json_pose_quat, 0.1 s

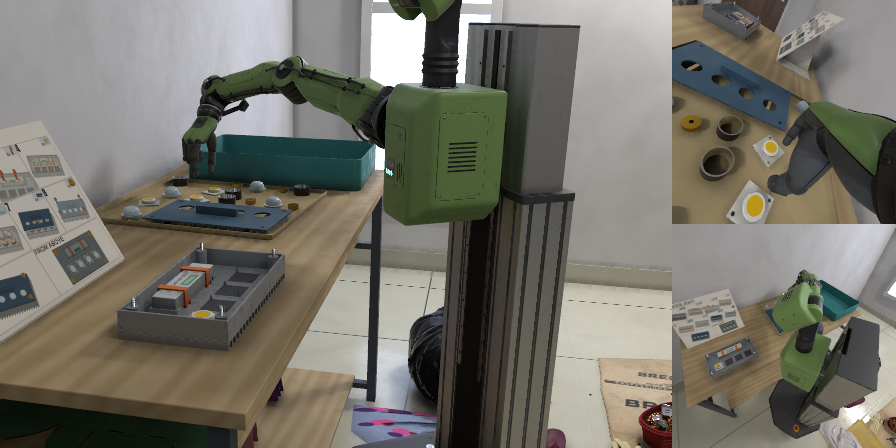R 384 -630 75, -1 7 -100, 69 72 4, 31, tips 15 15 124, 15 79 125, 6 43 74, -10 41 66. Base. Camera 647 1150 461, -32 -90 -28, -94 33 2
{"arm": {"position": [0.384, -0.630, 0.075], "rotation": [0.016, -0.373, -0.927, -0.031], "gripper": 0.031, "thumb": [0.015, 0.015, 0.124], "index": [0.015, 0.079, 0.125], "middle": [0.006, 0.043, 0.074], "ring": [-0.010, 0.041, 0.066]}, "base": [0.000, 0.000, 0.000]}

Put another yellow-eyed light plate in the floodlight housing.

{"arm": {"position": [0.368, -0.650, 0.067], "rotation": [0.014, -0.403, -0.915, -0.020], "thumb": [0.015, 0.014, 0.124], "middle": [0.006, 0.044, 0.074]}, "base": [0.000, 0.000, -0.001]}
